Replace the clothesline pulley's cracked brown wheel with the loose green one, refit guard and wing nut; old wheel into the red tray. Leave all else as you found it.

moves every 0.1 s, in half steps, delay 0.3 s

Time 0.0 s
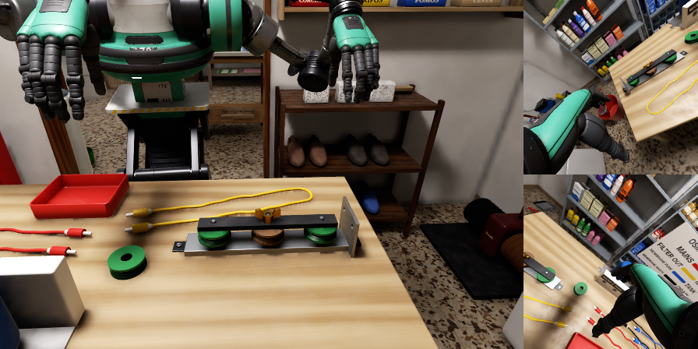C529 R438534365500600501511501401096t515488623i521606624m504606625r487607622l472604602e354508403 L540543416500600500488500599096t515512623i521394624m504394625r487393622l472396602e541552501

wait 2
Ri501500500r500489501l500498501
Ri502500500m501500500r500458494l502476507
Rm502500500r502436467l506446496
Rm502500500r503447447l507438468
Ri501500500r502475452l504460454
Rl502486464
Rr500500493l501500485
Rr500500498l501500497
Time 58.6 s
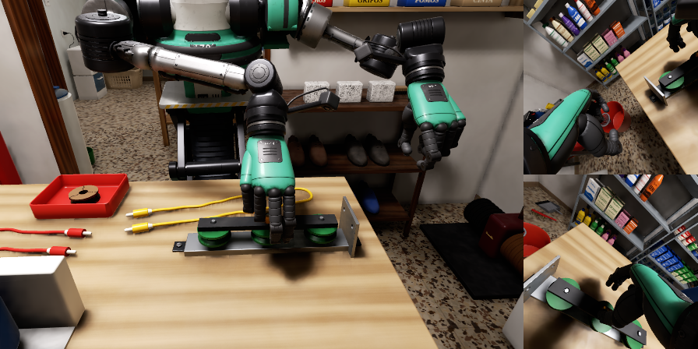C529 R506581353500600500505500400048t515512625i524575625m506574625r490540566l478539560e428521415 L566566376500600500496500600022t517479607i517428608m507456574r490460566l479460559e582538480

R500500487t504516498
R498502486t504517498
R499502488
Rt504519498
Rt503520497
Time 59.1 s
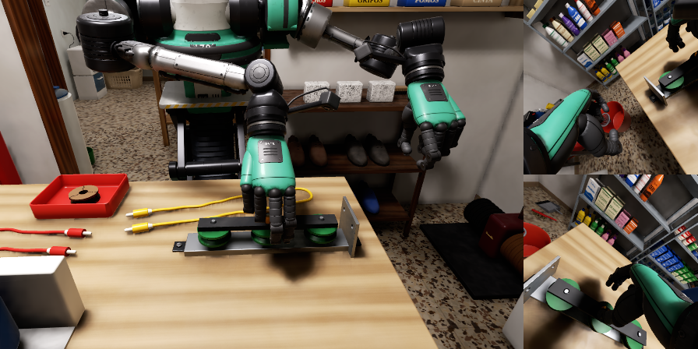C529 R506580353500600500505500400047t515512625i524575625m506574625r490540566l478539560e429521415 L566566376500600500496500600022t517479607i517428608m507456574r490460566l479460559e582538480

Rt504521497
R497500492t503516498i500505500m500505500 Lt500502500i500497500
R499492502t504510499i500511500m500511500 Lt499508503i499492503
R501482512t503505500i500512500m500512500 Lt498513511i498487512
R503464512t502502500 Lt499511512i499488513
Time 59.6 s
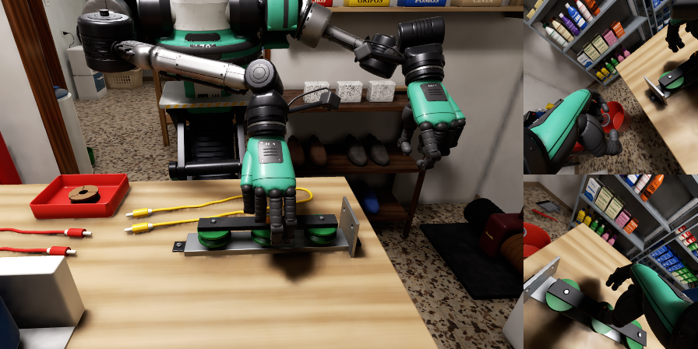C529 R506581353500600500505500400047t515513625i524575625m506574625r490540566l478539560e429521415 L566566376500600500496500600022t517479607i517428608m507456574r490460566l479460559e582538480

R497450512t500497500 Lt499506509
R482440525t498491500 Lt498502504
R465438541t498491500e443478485
R449442553t498492500 Lt500501501
R441450561
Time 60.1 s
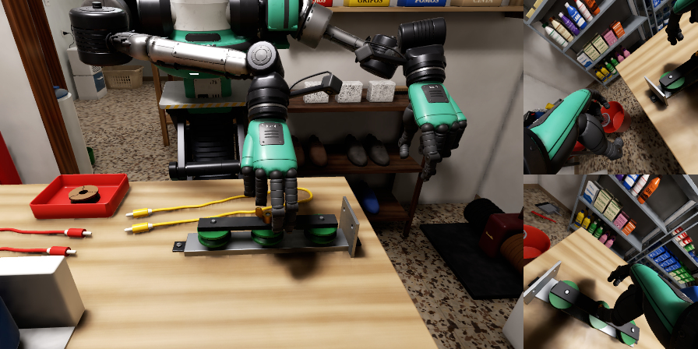C529 R506572356500600500504500400058t517514625i524587625m506587625r490540566l478539560e425516414 L566566376500600500496500600043t515492619i515413621m507456574r490460566l479460559e582538480

R439456566t499498500
R439458565 Lt501501500
R447462557
R457468546
R473482529
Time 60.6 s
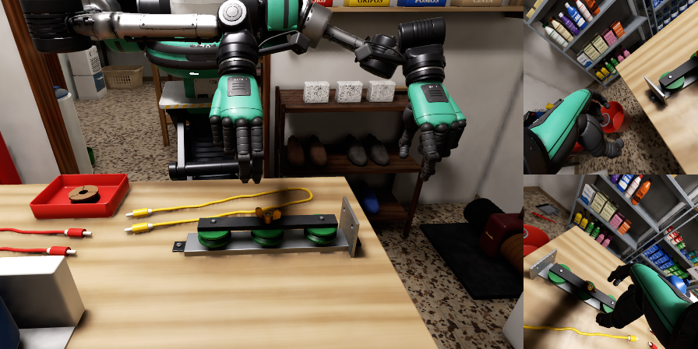C529 R494560369501600499504499400066t516507625i524587625m506587625r490540566l478539560e410512411 L566566376500600500496500600044t515493620i515413621m507456574r490460566l479460559e582538480

hold
hold
hold
hold
hold
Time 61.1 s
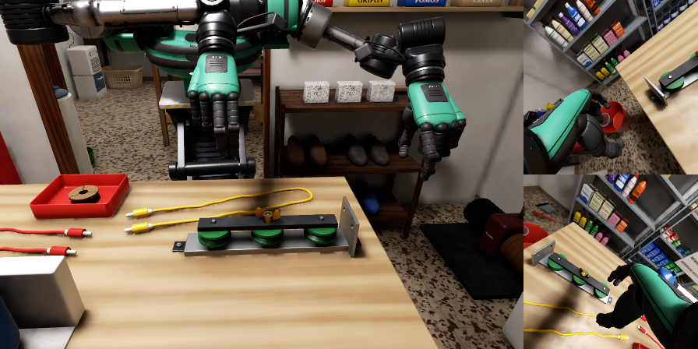C529 R486555377500600499504499400066t515506625i524587625m506587625r490540566l478539560e400509411 L566566376500600500496500600044t515493620i515413621m507456574r490460566l479460559e582538480

hold
hold
hold
hold
hold
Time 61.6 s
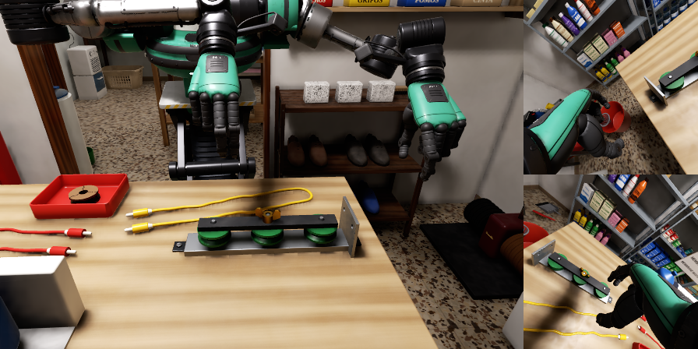C529 R486555377500600500504500400066t515506625i524587625m506587625r490540566l478539560e400509411 L566566376500600500496500600044t515494620i515413621m507456574r490460566l479460559e582538480

hold
hold
hold
hold
hold
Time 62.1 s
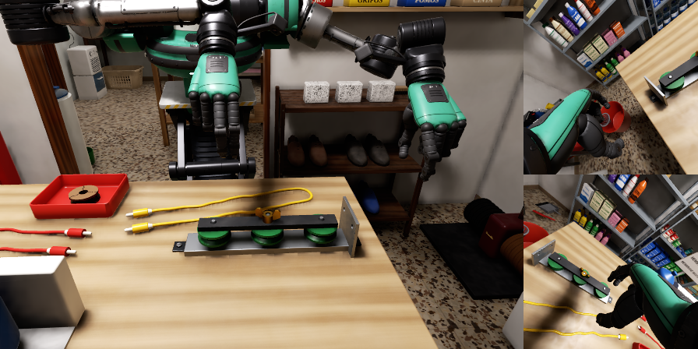C529 R486555377500600500504500400066t515506625i524587625m506587625r490540566l478539560e400509411 L566566376500600500496500600044t515494620i515413621m507456574r490460566l479460559e582538480

done
